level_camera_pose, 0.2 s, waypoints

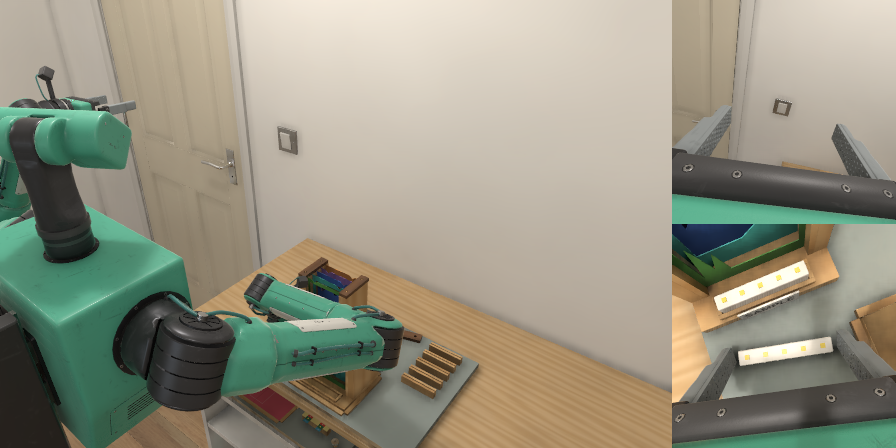R -111 970 1090, 39 87 31, 63 -1 -77, 110. L -546 383 1257, 58 7 81, 81 -6 -58, 110. Base. Camera 1009, -1 50 86, 100 1 0
R472743522539587531563499423110 L364596564558507581581494442110 B500500500

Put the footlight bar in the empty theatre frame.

R472743522539587531563499423088 L364596564558507581581495442110
